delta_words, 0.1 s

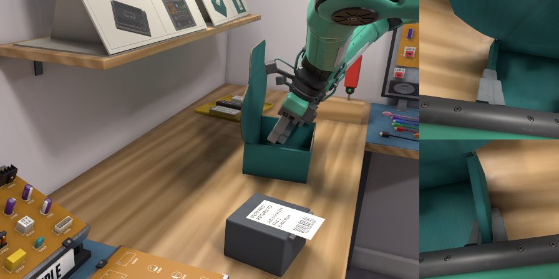R 232 447 1198, -38 92 12, 29 0 96, 10. L 166 358 968, -39 90 16, 30 -4 95, 0. Base. Camera 468, 2 36 93, 100 -5 0

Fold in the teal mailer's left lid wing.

R left 2 down 19 away 1 tipleft 1 close 1 L left 28 up 14 near 28 tipaway 8 cw 4 tipright 2 open 1 B500500500
